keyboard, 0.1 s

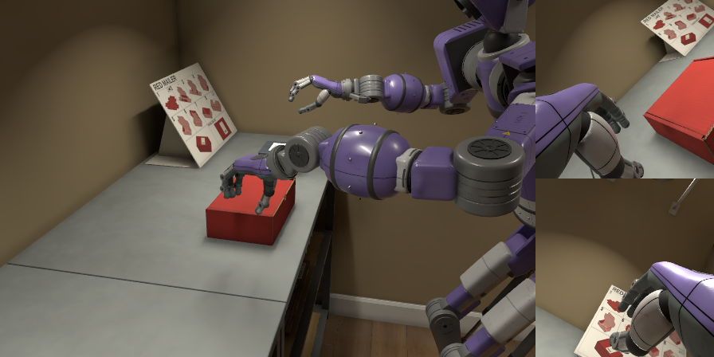R 89 366 1503, -77 64 1, -64 -76 13, 30, tips 15 24 124, 21 69 126, 4 70 125, -12 70 122. L -42 435 963, -26 94 22, 72 34 -61, 51, tips 15 -14 125, 21 -79 126, 4 -80 126, -12 -80 122. Base. Camera 1385, 0 37 93, 100 0 0

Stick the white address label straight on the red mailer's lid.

R> x1 L> x1 B -17 7 -0.7
